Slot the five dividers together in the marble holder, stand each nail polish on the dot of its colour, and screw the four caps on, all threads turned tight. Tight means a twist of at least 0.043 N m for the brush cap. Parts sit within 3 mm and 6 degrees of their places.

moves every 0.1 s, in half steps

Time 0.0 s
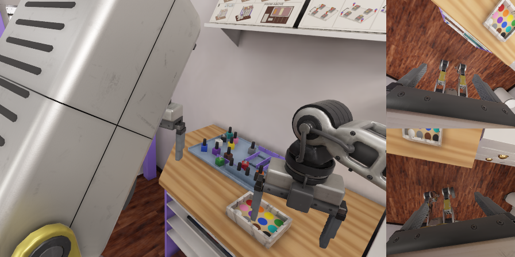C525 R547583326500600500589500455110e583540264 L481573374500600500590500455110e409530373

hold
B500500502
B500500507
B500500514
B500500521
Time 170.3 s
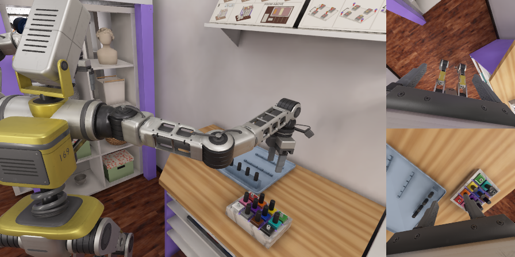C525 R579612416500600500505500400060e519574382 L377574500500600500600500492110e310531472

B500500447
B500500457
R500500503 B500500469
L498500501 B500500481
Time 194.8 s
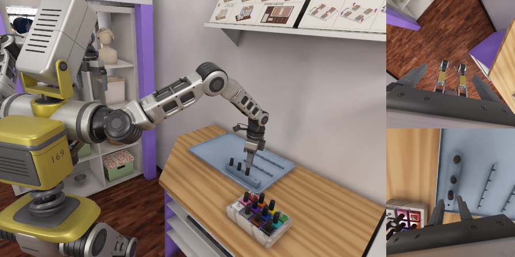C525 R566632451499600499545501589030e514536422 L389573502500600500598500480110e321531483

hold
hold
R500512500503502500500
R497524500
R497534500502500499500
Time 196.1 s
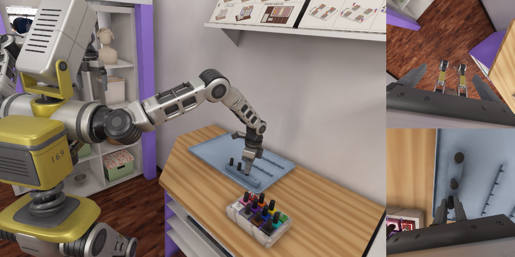C525 R565642451500600501546500589016e517542423 L389573502500600500598500480110e321530483

R500496500
R500472500500500500493
R502450496500496500500
R505452484500476500504
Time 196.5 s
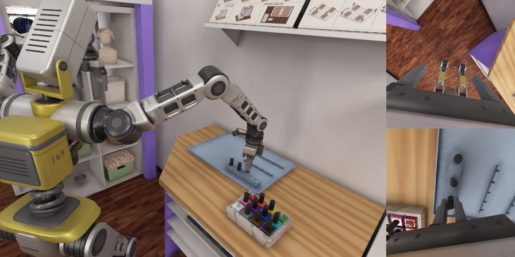C525 R566636451500600501545499589016e515538422 L389574502500600500598500480110e321531483

R508468464500450500500
R515482446500422500500
R518486437500402500500
R518488437500394500500
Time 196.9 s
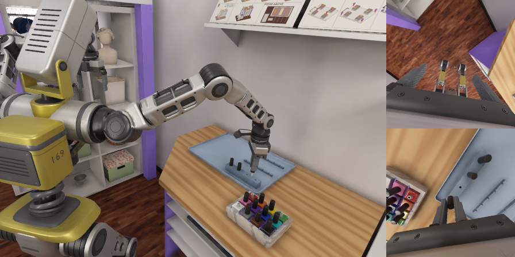C525 R568631440500600501494499600016e517536409 L389574502500600500598500480110e321531483

R517490440502392499500
R516492441500392497500
R514494442499390498500e502508449
R515494444499390498500e501510454
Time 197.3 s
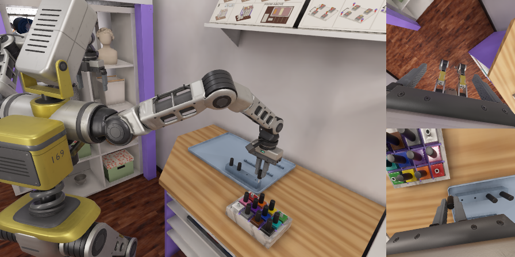C525 R572629427500600501424499565016e518538395 L389573502500600500598500480110e321531483

R517492445500392500500e501512454
R517494445500392500500
R515494444499390498500
R515494444499390498500
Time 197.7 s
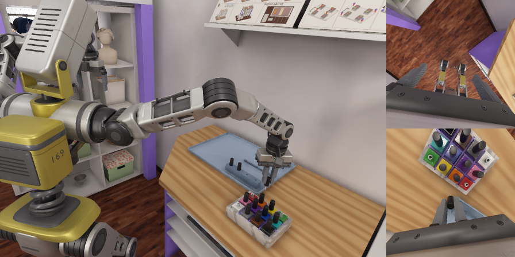C525 R575628415500600501401500489016e517540385 L389573502500600500598500480110e321530483

R515494444500390500500
R516498441500390500500
R517498440500392500500
R518500437500392497500
